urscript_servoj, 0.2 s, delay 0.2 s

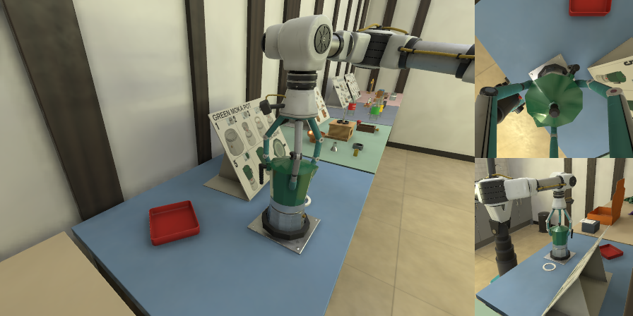R joints 105 31 -93 99 -82 90 -45, 499 -34 161, 0 0 -100, 38 -92 1, 94, tips 0 -52 199, 46 27 200, -47 27 200. Torso joints 286. Camera 373 439 419, 46 -78 -41, -86 -51 0
servoj([1.8248, 0.5368, -1.6307, 1.7210, -1.4368, 1.5791, -0.7853])
rq_move(118)
set_thumb([0.000, -0.052, 0.199])
set_index([0.046, 0.027, 0.200])
set_middle([-0.047, 0.027, 0.200])
set_torso([0.286])

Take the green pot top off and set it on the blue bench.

servoj([1.7921, 0.5418, -1.5827, 1.7230, -1.4594, 1.6082, -1.8839])
rq_move(141)
set_thumb([0.000, -0.032, 0.197])
set_index([0.018, 0.011, 0.195])
set_middle([-0.018, 0.012, 0.195])
